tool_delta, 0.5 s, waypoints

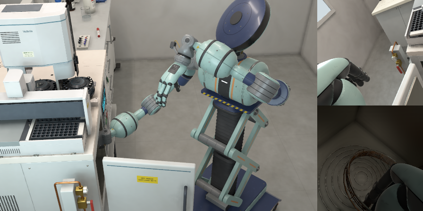R -494 1257 1417, -95 -2 30, -30 7 -95, 2, tips 16 37 124, 21 55 126, 4 53 124, -13 57 122. L 31 829 1221, 0 100 0, 67 0 75, 96, tips 15 12 123, 21 -106 124, 4 -106 125, -13 -107 122. Camera 1441, -1 58 81, 100 1 0

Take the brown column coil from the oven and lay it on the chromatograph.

R483498496501501500498t501521492i498484493m500495498r501495498 L500500500
